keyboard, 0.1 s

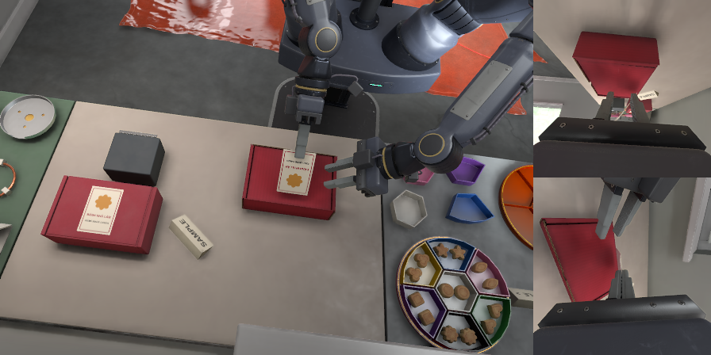R 117 641 362, -8 71 -70, -9 -71 -70, 0. L 192 685 328, -70 71 9, -13 0 -99, 30. Base. Camera 811, 7 90 42, 100 -7 0

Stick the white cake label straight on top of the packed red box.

R> a1
